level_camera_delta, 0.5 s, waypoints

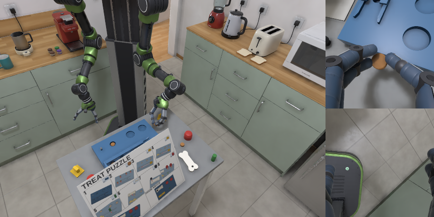R -487 1105 964, -27 92 -28, -95 -29 -6, 126, tips 0 -75 146, 12 74 147, -12 74 147. L -2 905 783, -26 69 -67, -80 23 55, 14, tips 0 16 145, 12 -12 145, -12 -17 147. Base. Camera 1826, 3 71 70, 100 -4 0

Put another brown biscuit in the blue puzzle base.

R500500500t500500500i500500500m500500500 L422502492502529498486t500493498i500503499m500511497 B500500500
